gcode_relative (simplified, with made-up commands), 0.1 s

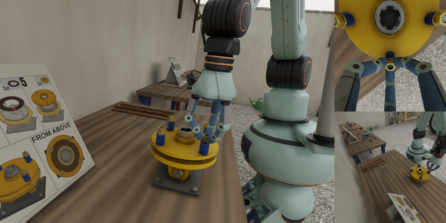R 225 368 972, 0 -1 -100, -97 -24 1, 13, tips 0 -14 146, 13 7 146, -13 7 145. Base. Camera 230 812 1145, 20 -94 -28, -97 -24 11

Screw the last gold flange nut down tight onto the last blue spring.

G91 G1 X0.0 Y0.0 Z0.0 A0.0 B0.0 C-11.5 S0.0
